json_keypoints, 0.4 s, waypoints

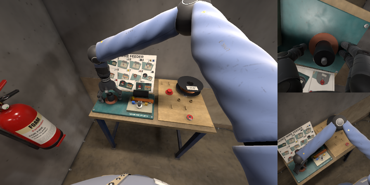R 616 296 33, 0 1 -100, -26 96 1, 108, tips 0 -66 177, 15 65 178, -15 64 178. Camera 137 12 613, 70 10 -71, 15 -99 0
{"arm": {"points": [615.1, 295.4, 152.6, 632.4, 234.8, 32.2, 598.7, 357.9, 33.1], "thumb": [0.0, -65.8, 176.7], "index": [15.2, 64.8, 178.2], "middle": [-15.2, 63.9, 178.2]}}

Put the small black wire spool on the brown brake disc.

{"arm": {"points": [615.0, 295.0, 176.0, 632.5, 234.0, 55.6, 598.5, 358.0, 56.5], "thumb": [0.0, -66.9, 176.7], "index": [15.2, 65.2, 178.0], "middle": [-15.2, 65.2, 178.1]}}
